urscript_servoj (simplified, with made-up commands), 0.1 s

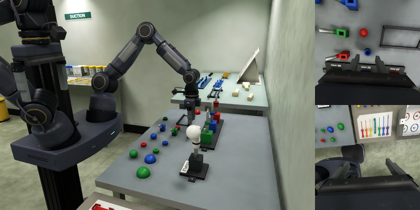R joints -32 -19 -22 101 -27 100 7, 271 -330 1159, 0 0 -100, 0 -100 0, 110. L joints 6 39 -5 92 -23 49 5, 504 294 860, 0 0 -100, 0 100 0, 48. Torso joints 500. Base. Camera 769 -735 1294, -38 87 -31, 92 39 -4
right: servoj([-0.5508, -0.3393, -0.3855, 1.7667, -0.4769, 1.7419, 0.1188])
right: rq_move(0)
left: servoj([0.1110, 0.6739, -0.0820, 1.6002, -0.4004, 0.8477, 0.0876])
left: rq_move(144)
set_torso([0.500])
set_base([0.000, 0.000, 0.0000])

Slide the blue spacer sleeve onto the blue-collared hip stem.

left: servoj([0.1131, 0.6773, -0.0818, 1.6009, -0.3999, 0.8436, 0.0866])
set_base([0.000, 0.000, -0.0001])
